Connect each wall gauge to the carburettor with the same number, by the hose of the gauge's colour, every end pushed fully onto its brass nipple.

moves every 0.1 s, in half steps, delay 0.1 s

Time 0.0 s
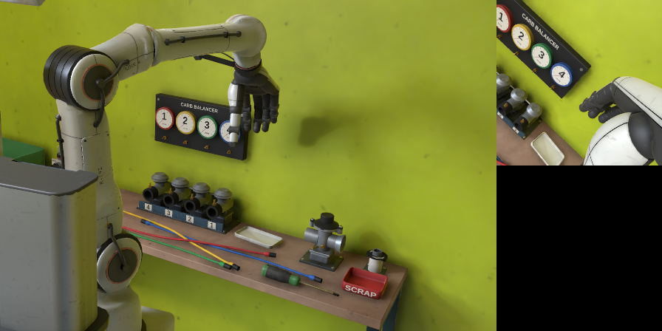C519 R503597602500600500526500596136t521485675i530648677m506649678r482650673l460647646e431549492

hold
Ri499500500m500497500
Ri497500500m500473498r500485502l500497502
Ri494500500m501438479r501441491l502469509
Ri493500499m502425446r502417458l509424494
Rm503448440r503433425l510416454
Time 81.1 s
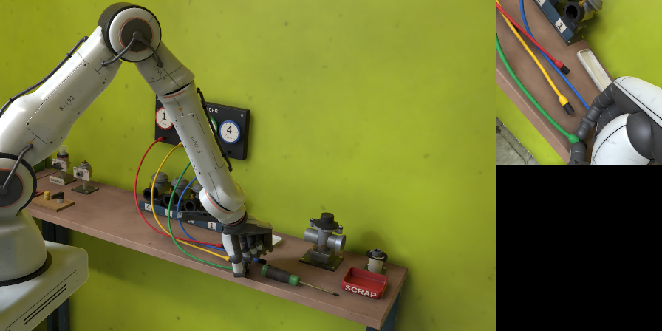C519 R511682574520598495528499596000t524552654i526579656m509561600r486557589l470556580e446531519

Rt501506498i501494498m500500496l500501497
Rt501507497i501493497m500501497r499501497l500501497
Rt501508497m500501497r499501497
R499494498t501509496i501492496m500501499r499501499
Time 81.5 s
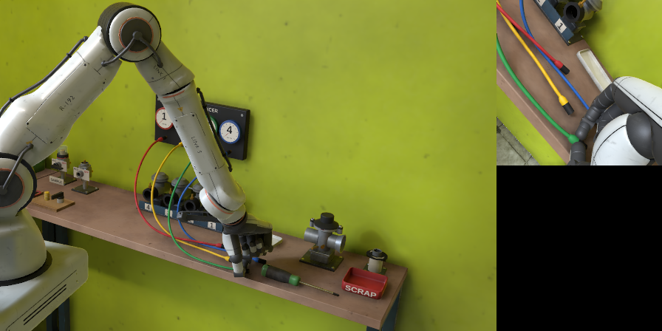C519 R511682574520598495528499596000t524552654i526578657m509562595r486558584l469558576e446531519

R499486498i501491495l501499501
R497474499501500502500t501510496i502490495r500501500l501500501
R494464501504500502500m500500498r500501498l500500499
R486462504509502504500t502511495i502489494m500501497r500501497l500501498
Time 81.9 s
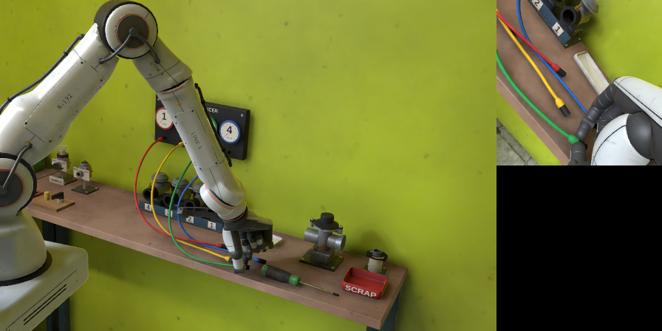C519 R511677574520598497527498596000t524552655i526578657m509563594r486559584l469558576e443528517

R474468507517504508500t502512495m500501497r500501497l500501497
R466470509526506512500t502512494i502488493m500501498r500501498
R459474509530508515500t502513494m500500499
R455478511533510515500i502487493l501500500
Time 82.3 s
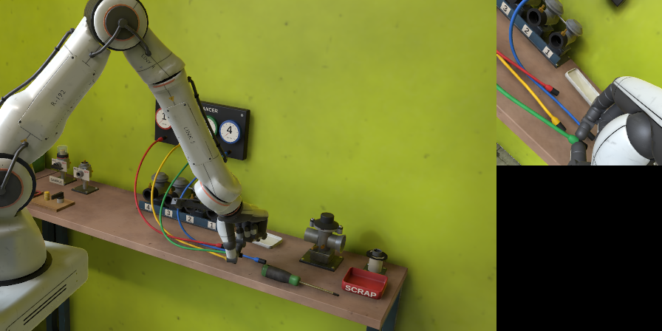C519 R504671577512598513533484593000t524552655i526578657m509564591r486560581l469559573e440525513

R454480514534510517500t503514493i503486492m500499501r500500501l501500501
R454478514534508517500m500499502
R454480516534508517500t503515492i503485491r500500502l501499502
R451482520534508517500
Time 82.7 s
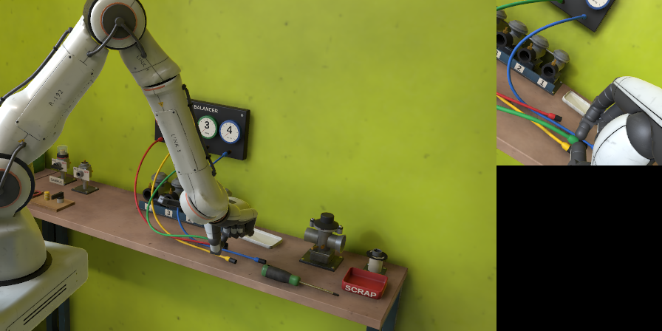C519 R493666581502593536541466585000t524552655i526578657m509563592r486560582l469559575e441525511

R454482521534508517500t503516492i503484491m500500501
R455484523534508517500t503517491i503484490
R454486525534508517500
R452488529534508517500t503518491i504483489
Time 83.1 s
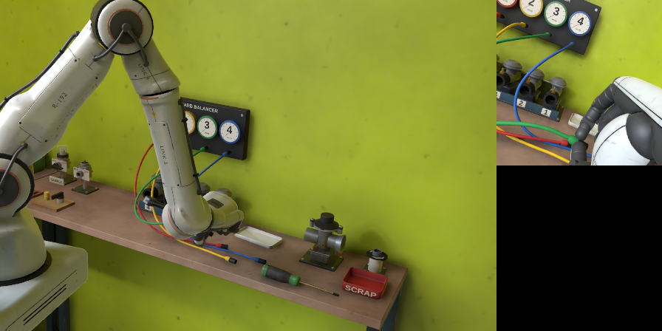C519 R485662586496584555550454574000t524553654i526578657m509563593r486560583l470558575e444527512

R453488531534508517500
R451492535535508519500t504519491i504481489m500500499r500500499l500500499
R448494538534508521500
R444496543531508521500t504520490i504480488m500501499
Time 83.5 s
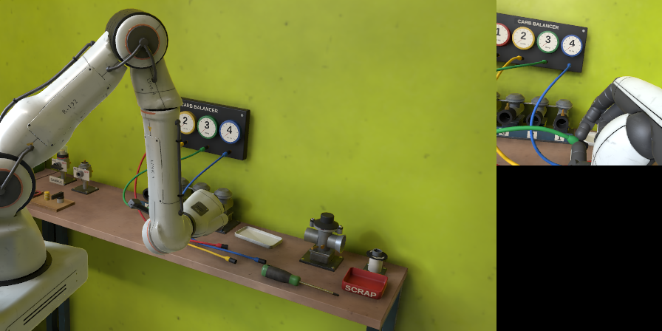C519 R473658595489565576562445556000t524553655i526578657m509563592r486560583l469558575e451536520

R441498545531510521500
R434502549528512523500t504521488i504480486r499501499l500501499
R432502550524512525500
R430502554522512524500t504522488i504478486m500500499r500501498
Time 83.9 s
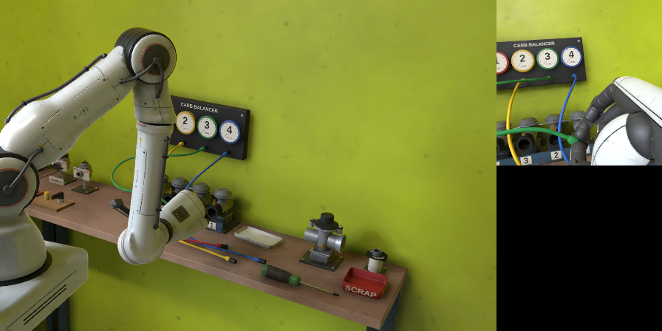C519 R459657606486546588575448540000t524553655i527578657m509563592r485560582l469559574e449546538

R433500552518514522500
R434496549517516520500t504523487i504478485m500500498r500500499l501500499
R432492546517516520500t505524487i505477484
R437490543517518520500
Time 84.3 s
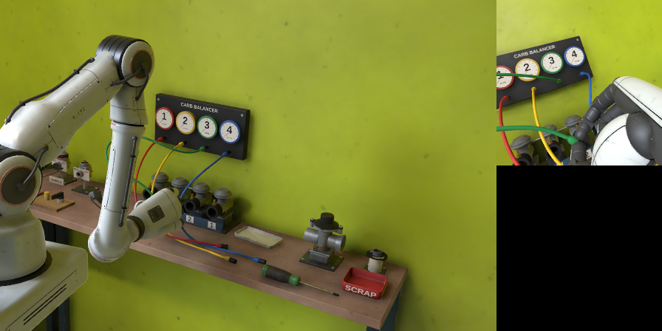C519 R447656616489535593585455527000t524553655i527578658m509563590r486561581l469559573e437550553

R442488540519520519500
R445486536519522519500t505525486i505476483r500501499
R453488531519524519500
R460488527520526518500
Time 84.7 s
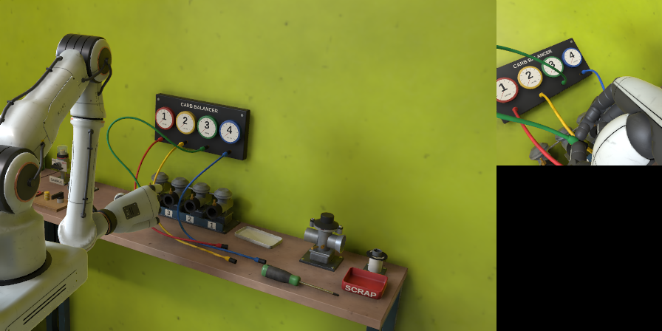C519 R434652626501519598595468505000t524553655i526578658m509563590r486561580l469559573e406553568

R471492525520526518500
R479494527521526520500
R485498530521526520500
R492502533520526518500
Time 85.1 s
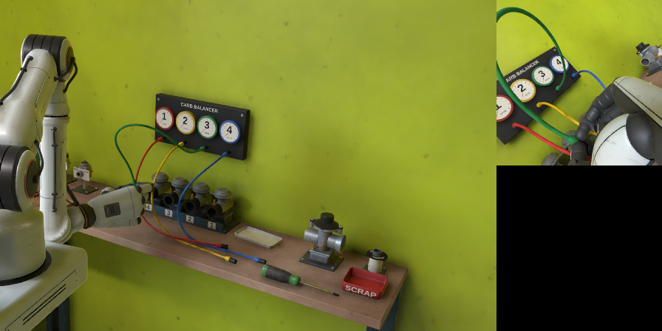C519 R430650632518505598597483483000t524553655i526578658m509563590r486561580l469559573e387555571

R499502538520526518500t505524486m500501499l500501499
R510502540517522516500t505523487i505478484r499500499
R519502540513518513500t505525486i505476483
R530500533508512509500t504526486
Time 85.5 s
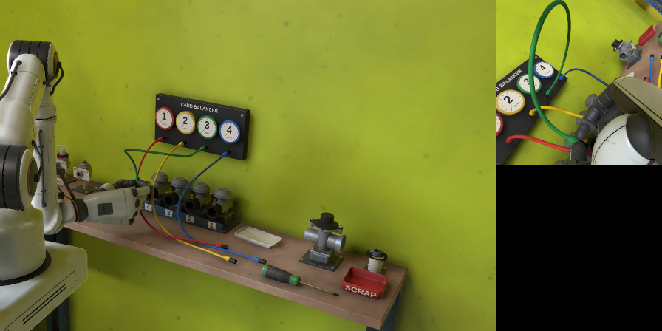C519 R432651640534495594594497465000t524553655i526578657m509564589r485561579l469560572e382559572

R537500527505506504500
R543502521501502502500i505475483
R546502521
R543500521
